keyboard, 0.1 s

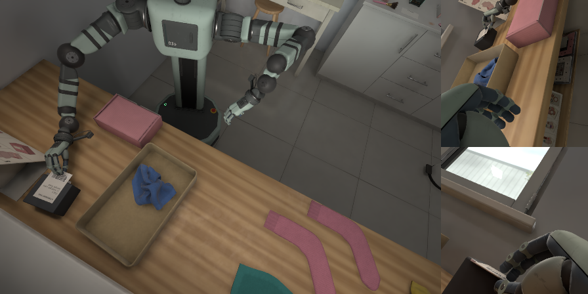R -503 845 290, 20 51 -84, -19 -82 -54, 6, tips 13 30 104, 20 49 105, 5 49 106, -8 34 56. L 144 770 534, 0 100 0, 90 0 44, 49, tips 12 -8 105, 17 -71 105, 4 -70 105, -11 -71 102. Base. Camera 1664, 10 89 45, 99 -11 0

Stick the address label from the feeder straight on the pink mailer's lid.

R> x6 thumb 0 2 0 index 0 -2 0 middle 0 2 0 L> x1
